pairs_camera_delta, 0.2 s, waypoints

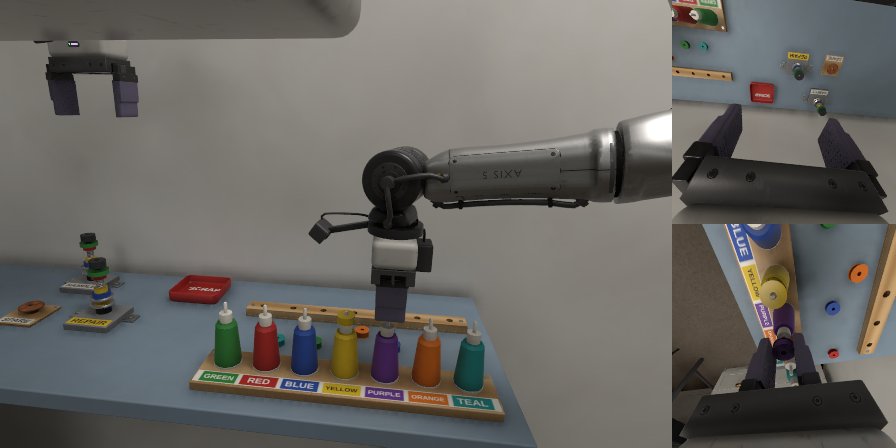R 72 110 553, -2 96 28, 13 -27 95, 25. L -365 -176 629, -2 96 27, -98 -8 19, 94. Base. Camera 378, 2 -96 -27

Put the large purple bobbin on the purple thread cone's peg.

R: position x=+0 y=+9 z=+2 grip=-6 | L: position x=+0 y=+0 z=+0 | base forward=+0 left=+0 turn_left=+0.0
